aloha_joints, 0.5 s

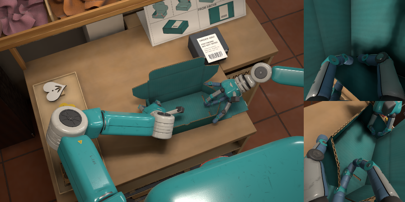R joints 44 57 -64 101 122 -38 19, 416 -121 35, 1 85 -52, 100 -2 0, 126, tips 0 -72 123, 5 0 123, 0 76 122, -4 0 123. L joints 83 32 -102 113 -145 76 -20, 461 82 27, 63 -1 -78, -56 -70 -44, 21, tips 0 19 120, 12 0 120, 0 -15 119, -15 0 119. Torso joints 473. Base. Camera -56 225 1168, 43 -13 -89, -33 -94 -2
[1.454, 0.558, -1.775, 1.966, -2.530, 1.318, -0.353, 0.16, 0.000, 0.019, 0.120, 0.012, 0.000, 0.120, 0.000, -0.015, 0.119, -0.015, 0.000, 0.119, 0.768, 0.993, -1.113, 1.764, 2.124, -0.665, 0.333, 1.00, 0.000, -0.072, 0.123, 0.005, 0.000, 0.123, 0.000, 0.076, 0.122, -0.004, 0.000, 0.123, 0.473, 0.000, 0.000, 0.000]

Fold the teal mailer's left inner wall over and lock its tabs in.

[1.455, 0.557, -1.775, 1.964, -2.528, 1.316, -0.354, 0.17, 0.000, 0.020, 0.121, 0.008, 0.000, 0.118, 0.000, -0.014, 0.119, -0.015, 0.000, 0.119, 0.768, 0.993, -1.112, 1.763, 2.124, -0.665, 0.332, 0.95, 0.000, -0.061, 0.127, -0.011, 0.000, 0.113, 0.000, 0.055, 0.128, 0.012, 0.000, 0.113, 0.473, 0.000, 0.000, 0.000]
